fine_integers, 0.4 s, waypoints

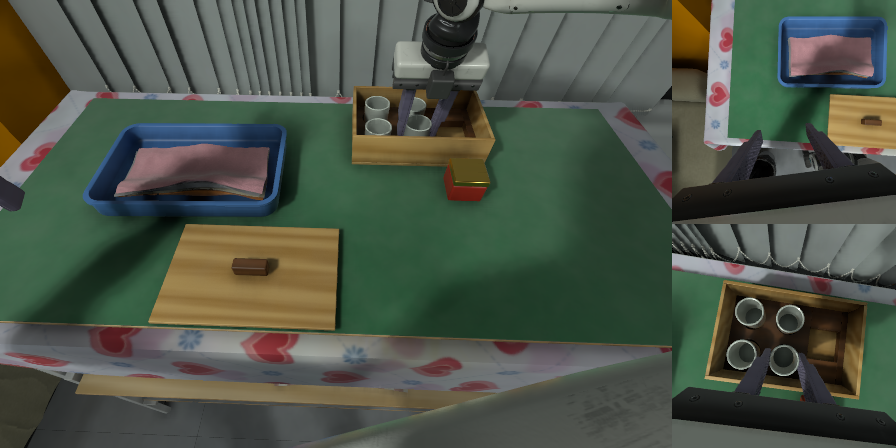R 613 -275 69, 26 -7 -96, -25 -97 0, 48. L 443 314 198, 19 -1 -98, -5 -100 0, 80. Base. Head -12 53. Camera 142 -16 457, 58 -13 -80, -22 -98 0
61284,-27548,6899,30559,-3871,4133,4821,44311,31380,19790,31232,-844,3002,7963,0,0,0,-2172,9297

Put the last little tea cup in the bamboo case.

61287,-27557,5885,30561,-3873,4131,4128,44306,31383,19796,31231,-844,3005,7963,-1,-4,3,-2172,9297
